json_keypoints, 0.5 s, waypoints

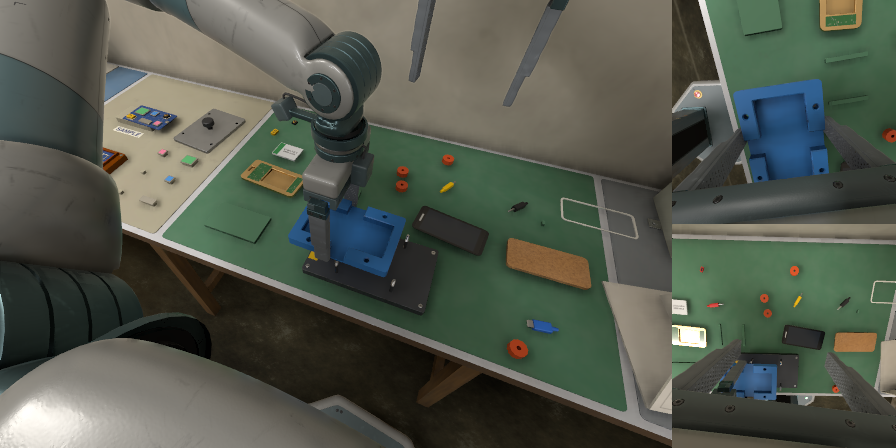R 596 92 278, 0 0 -100, 0 -100 0, 128. L 411 195 86, 0 1 -100, 99 11 0, 116. Base. Camera 121 38 512, 54 30 -79, 48 -88 0
{"right": {"points": [596.5, 92.2, 398.4, 596.3, 165.9, 278.2, 596.2, 17.9, 278.5]}, "left": {"points": [410.4, 193.5, 206.2, 478.4, 202.0, 86.4, 343.0, 187.6, 86.0]}, "base": [0.0, 0.0, 0.000]}

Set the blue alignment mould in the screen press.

{"right": {"points": [596.0, 92.4, 398.9, 596.1, 166.3, 278.9, 595.9, 18.3, 279.0]}, "left": {"points": [415.5, 144.5, 198.0, 479.1, 151.4, 78.0, 351.9, 137.2, 78.0]}, "base": [0.0, 0.4, 0.000]}
